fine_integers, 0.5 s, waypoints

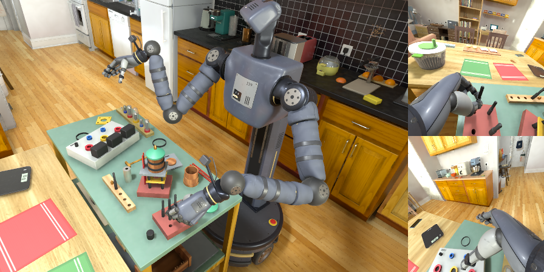R 498 -460 1041, 72 15 -68, 21 -98 0, 96, tips 15 -12 123, 21 106 124, 4 106 125, -13 107 122, -28 104 102. L 607 204 854, 22 -67 -71, -95 -31 0, 0, tips 15 -38 124, 16 -59 125, 7 -45 62, -10 -42 56, -22 -42 51. Base. Camera 912 701 1547, -53 -63 -57, -79 61 6
49844,-45998,104052,-27904,-2969,-12159,9600,1494,-1204,12306,2111,10566,12423,395,10634,12532,-1255,10670,12162,-2814,10437,10222,60693,20354,85350,20602,-14984,8593,0,1525,-3798,12407,1578,-5904,12501,673,-4492,6244,-1004,-4232,5594,-2194,-4199,5052,0,0,0

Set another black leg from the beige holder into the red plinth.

49833,-46002,104047,-27902,-2962,-12161,9600,1492,-1200,12307,2113,10562,12425,393,10631,12533,-1256,10666,12164,-2814,10434,10224,60659,20389,82864,20661,-14929,8609,0,1620,-4913,12047,1760,-4781,12119,670,-4494,6237,-1016,-4251,5583,-2138,-4151,5078,-2,0,1
